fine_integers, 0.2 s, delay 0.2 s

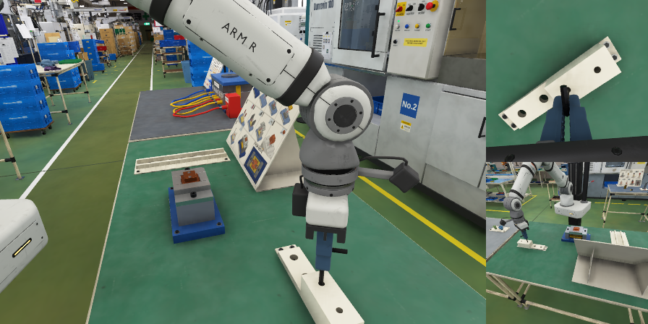R 695 35 94, 1 0 -100, -25 -97 0, 5. Base. Camera 598 -315 405, -4 91 -40, 100 2 -4
69513,3457,9386,31144,-3916,214,549,0,0,0

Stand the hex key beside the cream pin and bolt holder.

69533,3461,8314,31144,-3916,215,6,0,3,0
